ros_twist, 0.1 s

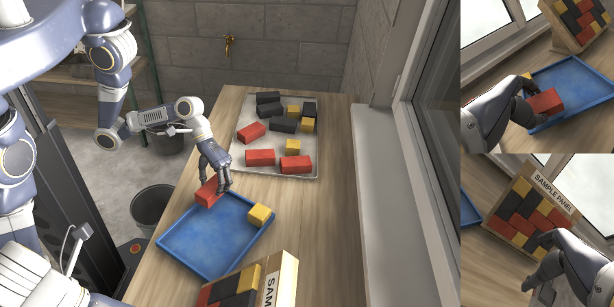R 340 -357 176, 0 0 -100, 100 0 0, 96, tips 15 -12 123, 21 106 124, 4 106 125, -13 107 122, -28 104 102. L 353 96 80, -6 -31 -95, -91 42 -8, 43, tips 15 -17 125, 24 -75 126, 5 -75 125, -10 -43 56, -22 -42 51. Base. Camera 572 -522 775, -19 73 -66, 98 21 -4

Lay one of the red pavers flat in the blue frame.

right_twist: {linear: {x: 0.000, y: 0.000, z: 0.000}, angular: {x: 0.00, y: 0.00, z: 0.00}}
right_gripper: {position: 0.096}
right_thumb: {thumb_x: 0.000, thumb_y: 0.000, thumb_z: 0.000}
right_index: {index_x: 0.000, index_y: 0.000, index_z: 0.000}
right_middle: {middle_x: 0.000, middle_y: 0.000, middle_z: 0.000}
right_ring: {ring_x: 0.000, ring_y: 0.000, ring_z: 0.000}
right_little: {little_x: 0.000, little_y: 0.000, little_z: 0.000}
left_twist: {linear: {x: 0.001, y: -0.001, z: -0.065}, angular: {x: 0.00, y: 0.00, z: 0.00}}
left_gripper: {position: 0.028}
left_thumb: {thumb_x: 0.000, thumb_y: 0.000, thumb_z: 0.000}
left_index: {index_x: 0.000, index_y: 0.000, index_z: 0.000}
left_middle: {middle_x: 0.000, middle_y: 0.000, middle_z: 0.000}
left_ring: {ring_x: 0.000, ring_y: 0.000, ring_z: 0.000}
left_little: {little_x: 0.000, little_y: 0.000, little_z: 0.000}
cmd_vel: {linear: {x: 0.000, y: 0.000}, angular: {z: 0.00}}
